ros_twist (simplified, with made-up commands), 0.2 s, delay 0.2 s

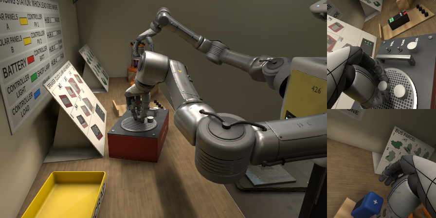R 637 -682 1079, -1 1 -100, 93 -38 -1, 74, tips 11 6 134, 25 96 136, 6 96 135, -11 97 131. L 644 -131 937, 0 0 -100, -53 85 0, 14, tips 16 -34 134, 26 -65 136, 7 -65 135, -12 -48 60. Base. Camera 615 645 1271, -7 -93 -36, -100 6 2

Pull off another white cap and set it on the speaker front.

right_twist: {linear: {x: 0.000, y: 0.000, z: 0.000}, angular: {x: 0.00, y: 0.00, z: 0.00}}
right_gripper: {position: 0.075}
right_thumb: {thumb_x: 0.000, thumb_y: 0.000, thumb_z: 0.000}
right_index: {index_x: 0.000, index_y: 0.000, index_z: 0.000}
right_middle: {middle_x: 0.000, middle_y: 0.000, middle_z: 0.000}
right_ring: {ring_x: 0.000, ring_y: 0.000, ring_z: 0.000}
left_twist: {linear: {x: 0.000, y: 0.000, z: 0.000}, angular: {x: 0.00, y: 0.00, z: 0.00}}
left_gripper: {position: 0.020}
left_thumb: {thumb_x: -0.003, thumb_y: 0.020, thumb_z: 0.002}
left_index: {index_x: -0.002, index_y: -0.016, index_z: -0.001}
left_middle: {middle_x: 0.000, middle_y: -0.017, middle_z: 0.001}
left_ring: {ring_x: 0.000, ring_y: 0.000, ring_z: 0.000}
cmd_vel: {linear: {x: 0.000, y: 0.000}, angular: {z: 0.00}}
